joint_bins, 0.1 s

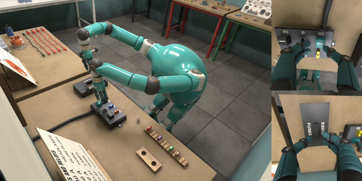R joints 138 76 -84 85 -67 99 121, 562 -254 951, -1 8 -100, -17 98 8, 27, tips 0 -23 146, 12 22 147, -12 22 147. L joints 135 29 -76 56 -82 101 -26, 601 -14 889, 0 6 -100, 12 -99 -6, 33, tips 0 25 145, 12 -25 147, -12 -24 147. Torso joints 297. Base. Camera 906 717 1641, -46 -60 -65, -82 57 6

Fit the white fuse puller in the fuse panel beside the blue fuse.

128 128 128 128 128 128 128 55 128 128 128 128 128 128 128 128 128 126 144 131 154 131 129 139 49 128 124 127 128 131 127 128 131 127 128 128 128 128
